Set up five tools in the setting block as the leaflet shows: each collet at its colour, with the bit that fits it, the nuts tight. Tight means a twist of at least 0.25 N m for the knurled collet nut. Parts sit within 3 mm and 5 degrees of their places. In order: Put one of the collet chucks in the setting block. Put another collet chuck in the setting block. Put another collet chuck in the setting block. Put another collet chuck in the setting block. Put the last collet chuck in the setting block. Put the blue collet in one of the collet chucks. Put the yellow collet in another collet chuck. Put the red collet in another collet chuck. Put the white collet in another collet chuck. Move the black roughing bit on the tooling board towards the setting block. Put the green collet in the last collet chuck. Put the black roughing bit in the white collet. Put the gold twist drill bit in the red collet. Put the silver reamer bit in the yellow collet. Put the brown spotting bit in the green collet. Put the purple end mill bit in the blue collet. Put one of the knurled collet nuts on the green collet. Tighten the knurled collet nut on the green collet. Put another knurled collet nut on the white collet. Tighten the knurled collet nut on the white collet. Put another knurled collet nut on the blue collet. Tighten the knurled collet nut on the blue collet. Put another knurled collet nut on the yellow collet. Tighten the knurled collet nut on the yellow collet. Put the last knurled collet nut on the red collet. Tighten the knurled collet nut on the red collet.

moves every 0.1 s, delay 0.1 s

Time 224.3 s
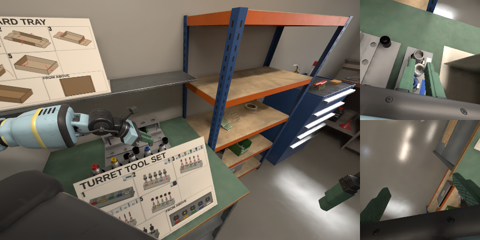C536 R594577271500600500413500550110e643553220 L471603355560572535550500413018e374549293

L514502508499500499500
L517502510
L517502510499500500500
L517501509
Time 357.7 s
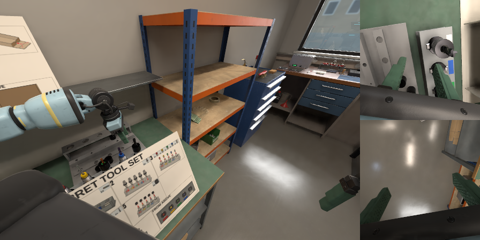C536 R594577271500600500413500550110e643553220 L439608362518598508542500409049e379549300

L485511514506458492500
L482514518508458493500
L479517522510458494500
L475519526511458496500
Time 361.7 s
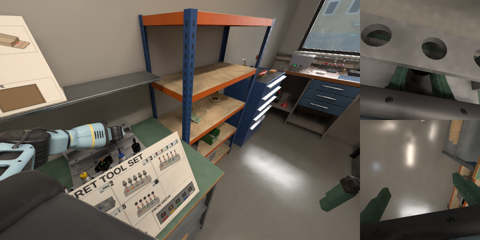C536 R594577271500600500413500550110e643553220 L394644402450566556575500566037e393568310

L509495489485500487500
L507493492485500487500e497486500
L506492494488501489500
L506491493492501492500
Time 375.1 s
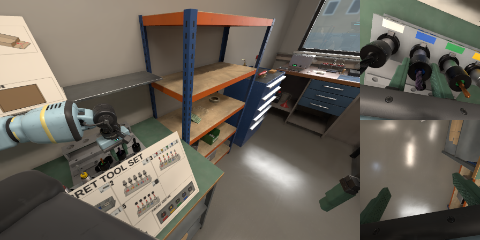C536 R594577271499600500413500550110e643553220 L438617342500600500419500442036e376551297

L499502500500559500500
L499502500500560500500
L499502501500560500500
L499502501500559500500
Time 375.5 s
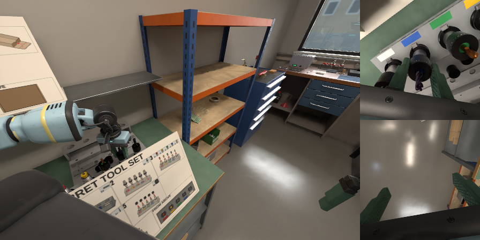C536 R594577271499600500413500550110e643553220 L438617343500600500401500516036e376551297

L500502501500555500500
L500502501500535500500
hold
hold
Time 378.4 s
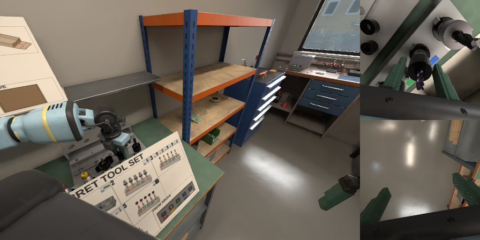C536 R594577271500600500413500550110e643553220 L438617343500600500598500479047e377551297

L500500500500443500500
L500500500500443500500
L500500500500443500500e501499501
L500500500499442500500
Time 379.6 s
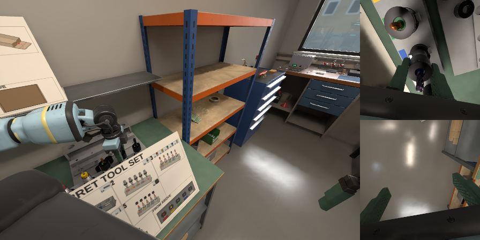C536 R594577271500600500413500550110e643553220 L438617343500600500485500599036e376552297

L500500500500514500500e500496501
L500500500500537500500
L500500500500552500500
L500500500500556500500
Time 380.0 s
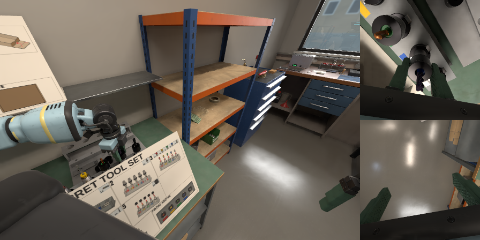C536 R594577271500600500413500550110e643553220 L437617342500600500532500595036e376551296

L500500500500557500500
L500500500500557500500
L500500500500557500500
L500500500500558500500e500497500
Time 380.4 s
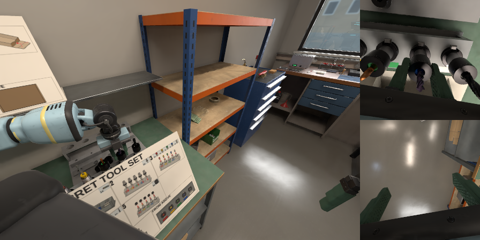C536 R594577271500600500413500550110e643553220 L437617342500600500588500548036e376552296

L500500500500558500500
L500500500500557500500
L500500500500557500500
L500500500500557499500
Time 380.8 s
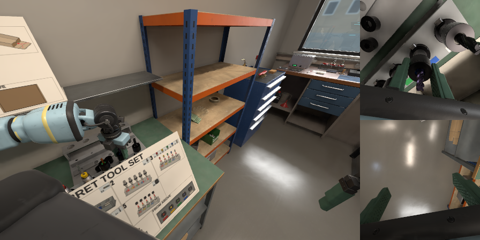C536 R594577271499600500413500550110e643553220 L438617343500600500593500463036e377551297

L500500500500557499500
L500500500500558500500e500497500
L500500500500558500500
L500500500500557499500
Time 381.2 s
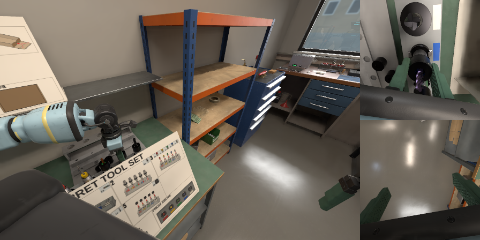C536 R594577271500600500413500550110e643553220 L438618343500600500521500402036e377551297

L500500500500557499500
L500500500500558500500
L500500500500557500500
L500500500500557500500e499497500
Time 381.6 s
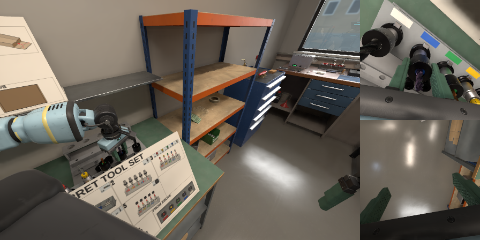C536 R594577271499600500413500550110e643553220 L438618343500600500448500414036e377552297

L500500500500557500500
L500500500500557500500
L500500500500558500500
L500500500500558500500
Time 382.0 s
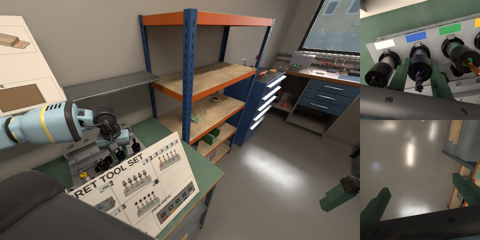C536 R594577271500600500413500550110e643553220 L438617342500600500401500483036e376551296

L500500500500557500500
L500500500500557500500e501497501
L500500500500544500500
L500500500500522500500
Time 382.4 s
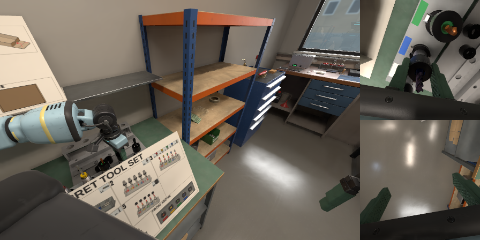C536 R594577271500600500413500550110e643553220 L437617342500600500422500563036e376551296

hold
hold
L500500500500500500511
hold
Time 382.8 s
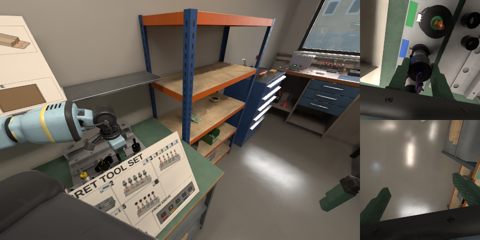C536 R594577271500600500413500550110e643553220 L437617342500600500429500571036e376550296

hold
hold
L500500500500496500500
L500500500500475500500
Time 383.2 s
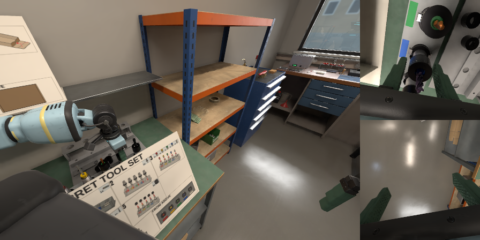C536 R594577271500600500413500550110e643553220 L437617342500600500429500570047e376550296

L500500500500454500500
L500500500500445500500
L500500500499443500500
L500500500499442500500
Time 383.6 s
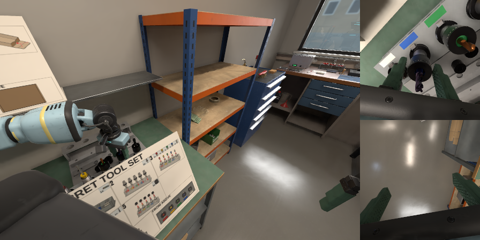C536 R594577271500600500413500550110e643553220 L437617342500600500400500500047e376551296

L500500500500442500500e500498500
L500500500500443500500
L500500500500443500500
L500501500500443500500
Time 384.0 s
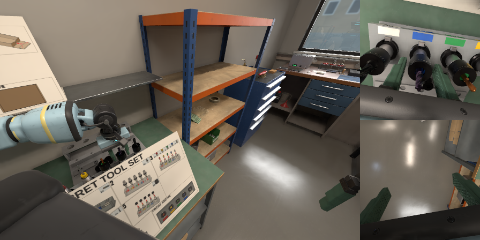C536 R594577271500600500413500550110e643553220 L438617342500600500428500431047e376551297

L500500500500443500500
L500500500500442500500
L500500500500442500500e500497500
L500500500500443500500
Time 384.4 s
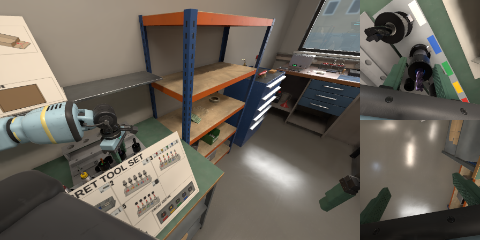C536 R594577271500600500413500550110e643553220 L438618342500600500518500402047e376551296

L500499500500443500500
L500500500500443500500
L500500500500443500500
L500500500500442500500
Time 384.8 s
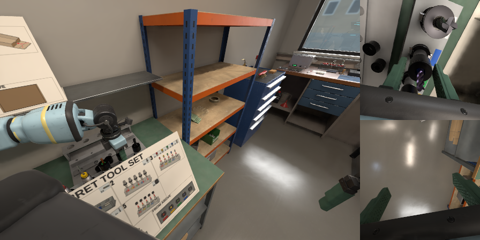C536 R594577271499600500413500550110e643553220 L438617343500600500580500440047e376551296

L500500500500442500500
L500500500500443500500e501498501
L500500500500443500500
L500500500500442500500
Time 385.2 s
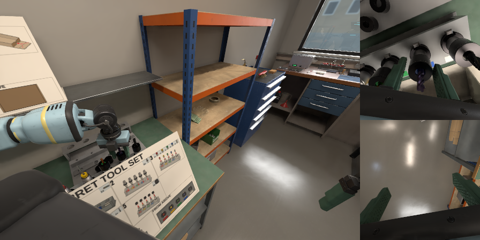C536 R594577271500600500413500550110e643553220 L438618343500600500597500523047e376552296

L500500500500443500500
L500500500500443500500
L500500500500443500500
L500500500499442500500e501499501
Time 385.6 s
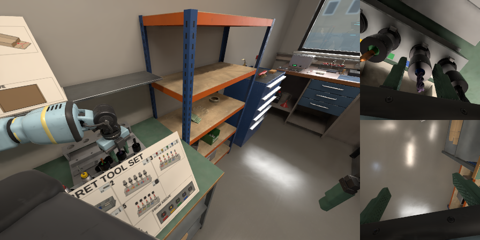C536 R594577271500600500413500550110e643553220 L438617343500600500545500589047e376552296

L500500500499446500460
L501500500500467500460
L500501500500489500460
L500500500500498500490
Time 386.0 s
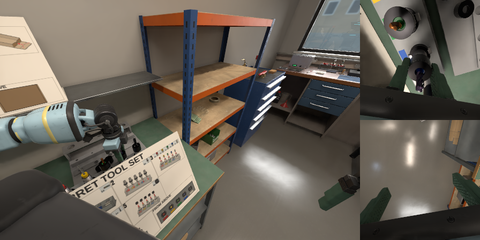C536 R594577271499600500413500550110e643553220 L438618343500600500485500599036e377552297

L500500500500504500490
L500500500500524500490
L500500500500546500500
L500501500500556500500e499496500
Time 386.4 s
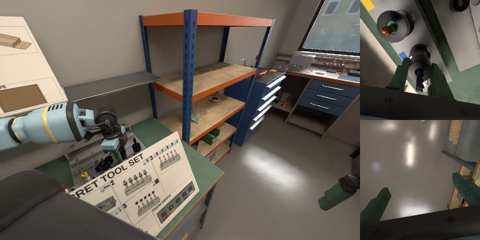C536 R594577271499600500413500550110e643553220 L438618343500600500509500600036e377552297

L500501500500557500500
L500501500500557500500
L500501500500557500500
L500501500500558500500
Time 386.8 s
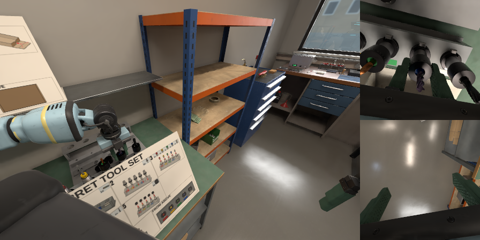C536 R594577271500600500413500550110e643553220 L438617343500600500582500558036e377551297

L500501500500558500500
L500501500500557500500
L500501500500557500500
L500501500500557500500e500497500
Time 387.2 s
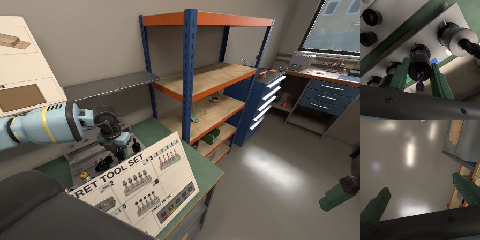C536 R594577271500600500413500550110e643553220 L438617343500600500597500475036e376552297

L500501500500558500500
L500501500500558500500
L500501500500557500500
L500501500500557500500
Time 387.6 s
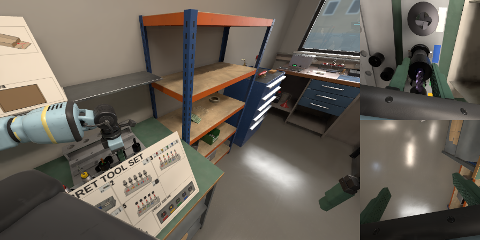C536 R594577271499600500413500550110e643553220 L438618343500600500543500410036e377551297

L500501500500558500500
L500501500500558500500e501498501
L500501500500557500500
L500501500500557500500
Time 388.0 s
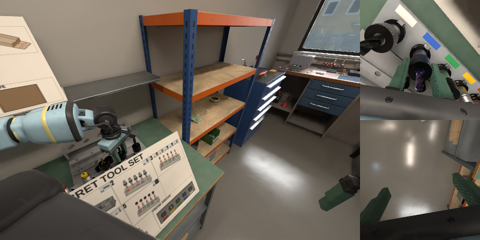C536 R594577271499600500413500550110e643553220 L438618343500600500459500409036e376551297

L500501500500558500500
L500501500500558500500
L500501500500557500500
L500501500500557500500e501497501
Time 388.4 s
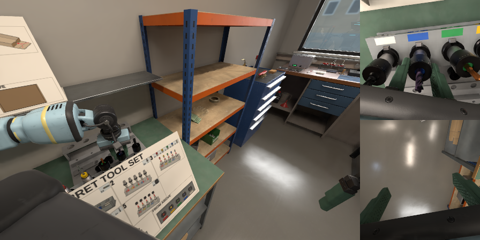C536 R594577271500600500413500550110e643553220 L438618343500600500404500473036e376552297

L500501500500557500500
L500501500500557500500
L500500500500554500500
L500500500500534500500
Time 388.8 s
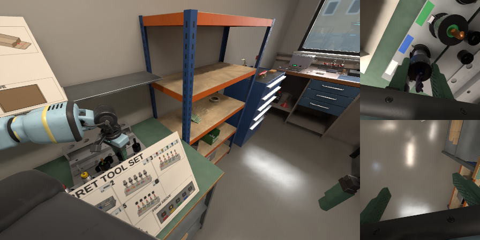C536 R594577271499600500413500550110e643553220 L438618343500600500416500555036e377551297

hold
L500500500500502500500
hold
hold
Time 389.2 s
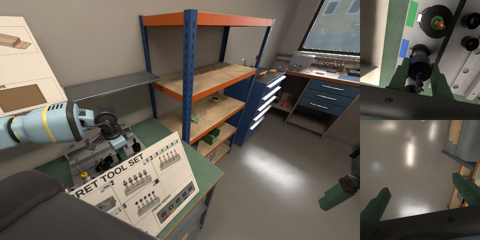C536 R594577271500600500413500550110e643553220 L438618343500600500429500570036e377551297

L500500500500500500511
hold
hold
hold
L500500500500496500500
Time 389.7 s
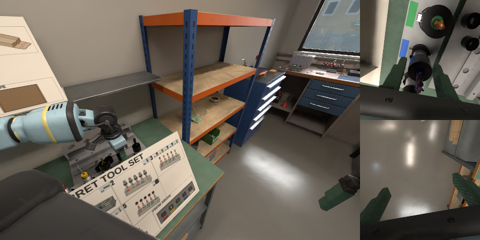C536 R594577271500600500413500550110e643553220 L438618343500600500429500571047e377551297

L500500500500476500500
L500500500500456500500
L500500500500447500500
L500500500500445500500e501497501
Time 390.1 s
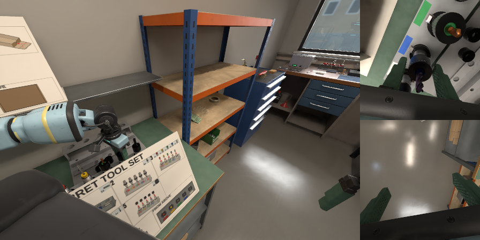C536 R594577271500600500413500550110e643553220 L438618343500600500409500542047e377552297

L500501500500444500500
L500500501500445500500
L500500500500445500500
L500500500500445500500
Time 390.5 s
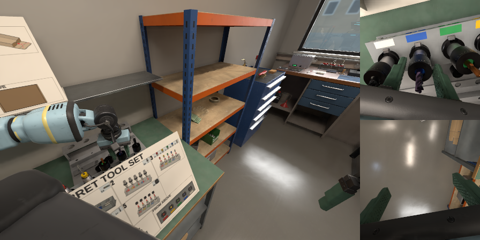C536 R594577271500600500413500550110e643553220 L438618343500600500408500461047e377551297

L500500500500445500500
L500500500500445500500
L500500499500444500500e500498500
L500500500500444500500
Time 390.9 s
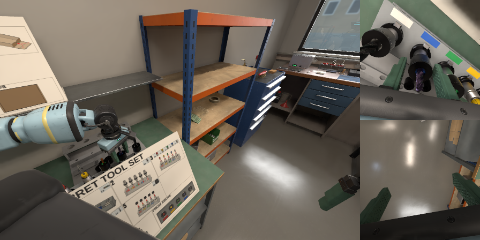C536 R594577271500600500413500550110e643553220 L438618343500600500467500406047e377552297

L500500500500445500500
L500501500500445500500
L500500500500445500500
L500500500500445500500
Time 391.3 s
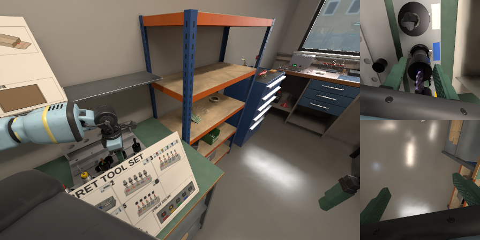C536 R594577271500600500413500550110e643553220 L438618343500600500549500413047e377552297

L500500500500445500500e500497500
L500500500500449500460
L500499500500468500460
L500500500500488500462
